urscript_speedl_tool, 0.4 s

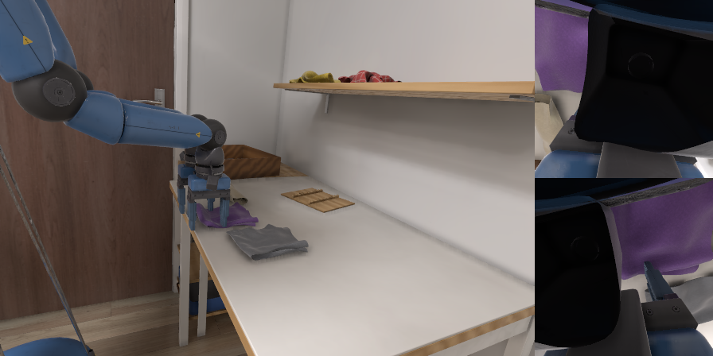R -124 321 735, 1 100 1, 91 -1 42, 70. L -176 320 836, 1 100 0, -91 1 -42, 70. Base. Camera 336, 2 25 97, 100 -8 0

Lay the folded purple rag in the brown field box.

speedl(in_tool([-0.003, -0.084, 0.000, 0.00, 0.00, 0.00]), a=5) # right
rq_move(65) # right
speedl(in_tool([-0.001, 0.075, -0.002, 0.00, 0.00, 0.00]), a=5) # left
rq_move(65) # left
set_base([0.000, 0.000, 0.000])
